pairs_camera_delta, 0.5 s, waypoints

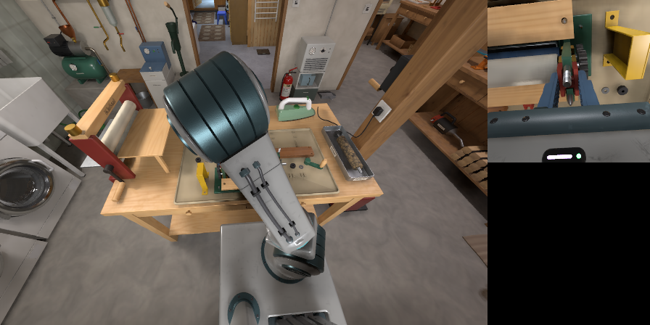R -92 -3 710, -1 59 81, -100 6 -5, 25. Base. Camera 742, 0 -59 -81

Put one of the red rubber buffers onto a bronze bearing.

position x=+0 y=+3 z=+4 rotation rx=+0.1 ry=+0.0 rz=+0.0 grip=-25 | base forward=+0 left=+0 turn_left=+0.0
